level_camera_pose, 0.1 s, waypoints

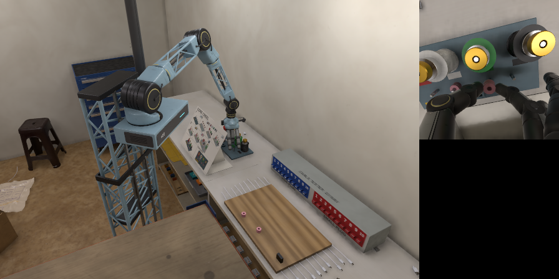R 117 1077 1711, 0 100 0, 18 0 -98, 19, tips 0 -22 176, 30 106 171, 0 20 178, -30 106 171. Base. Camera 1156, -1 53 85, 100 2 0
R529769678500600500518500402019t500500500i500500500m500500500r500500500 B500500500

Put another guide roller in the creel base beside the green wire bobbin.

R528770677500600500518500402005t500504498m500494498
